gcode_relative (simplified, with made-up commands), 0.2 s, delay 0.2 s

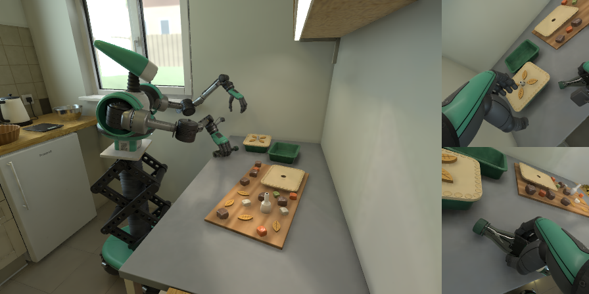R 523 75 15, 17 10 -98, 60 -80 3, 30, tips 16 27 123, 21 73 125, 4 72 124, -12 71 121, -28 74 109. L 601 244 238, 0 0 -100, -82 57 0, 62, tips 14 -8 124, 21 -85 125, 4 -85 125, -13 -86 121, -28 -88 110. Base. Camera 451 -1181 540, 3 93 -36, 100 -3 0

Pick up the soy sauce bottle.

T1 G91 G1 X-0.3 Y-0.1 Z7.1 A0.0 B0.0 C0.0 S15.7
T2 G91 G1 X0.0 Y0.0 Z0.0 A0.0 B0.0 C0.0 S62.5
